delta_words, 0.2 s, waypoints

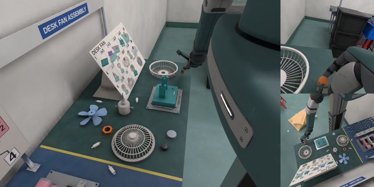R 234 557 890, -37 88 30, 62 0 78, 7, tips 15 32 124, 15 63 125, 6 44 64. Base. Camera 608, -2 63 78, 100 4 0

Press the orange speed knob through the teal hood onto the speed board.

R left 9 up 10 near 17 ccw 1 close 7t501514496i502487496m500500500 B500500500
